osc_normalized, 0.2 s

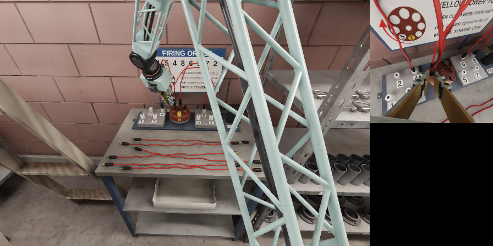R 885 108 159, 40 -31 -86, -63 -78 -1, 15. Base. Head -12 37. Camera 65 192 612, 78 -17 -60, -21 -98 0

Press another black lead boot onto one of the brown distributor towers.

[0.000, -0.005, -0.056, 0.002, -0.019, 0.005, 1.00, 0.000, 0.000, 0.000, 0.000, 0.000]
